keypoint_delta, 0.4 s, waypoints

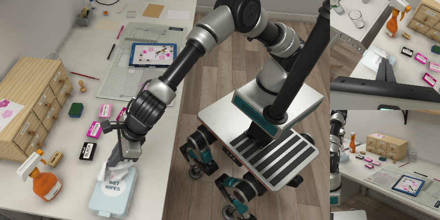R -169 720 357, -46 88 -10, -20 0 98, 2. Camera 900, 0 79 62, 100 0 0

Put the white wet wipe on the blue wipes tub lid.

R490579472497499502498499493
